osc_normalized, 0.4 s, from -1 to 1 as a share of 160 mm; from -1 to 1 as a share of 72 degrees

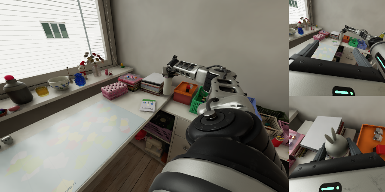R 402 -833 185, 41 -70 -58, -86 -50 0, 62. L 309 74 379, 24 -97 -7, -97 -24 -3, 110. Camera 92 -74 473, 50 -70 -51, -82 -58 0

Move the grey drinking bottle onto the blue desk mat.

[0.001, 0.015, 0.007, 0.000, 0.001, 0.003, 0.06, 0.002, -0.003, -0.006, 0.000, 0.000, 0.000, -1.00]
